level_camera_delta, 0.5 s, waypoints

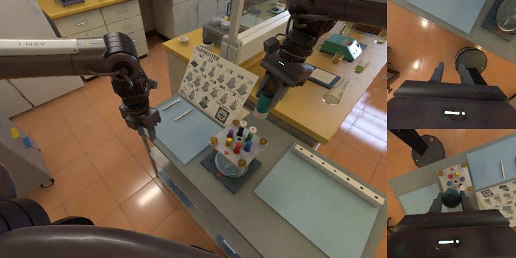R 208 344 389, -22 97 -13, -49 0 87, 41. L -156 477 362, 0 100 0, 88 0 -47, 37. Base. Camera 749, 0 78 63, 100 0 0

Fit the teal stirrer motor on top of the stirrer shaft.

R463572504500470500490 L500500500 B500500500
